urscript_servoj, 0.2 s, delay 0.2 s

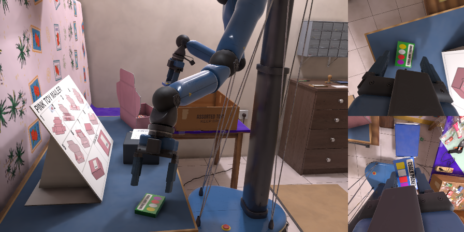R joints 2 -20 136 1 -101 -22, 348 -224 155, 26 0 -97, 33 -94 9, 49. L joints 46 33 51 -10 -59 23, 498 697 69, 18 41 -89, 91 -42 -1, 83. Torso joints 756. Base. Camera 534 1363 467, -12 -94 -30, -99 12 3
servoj([0.0388, -0.3557, 2.3716, 0.0092, -1.7566, -0.3895]) # right
rq_move(122) # right
servoj([0.8018, 0.5793, 0.8910, -0.1804, -1.0331, 0.3938]) # left
rq_move(30) # left
set_torso([0.756])
set_base([0.000, 0.000, 0.0000])

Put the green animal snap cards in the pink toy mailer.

servoj([0.0368, -0.3552, 2.3716, 0.0077, -1.7575, -0.3878]) # right
rq_move(147) # right
servoj([0.8055, 0.6023, 0.8310, -0.1972, -0.9819, 0.4333]) # left
set_base([0.000, 0.000, -0.0001])
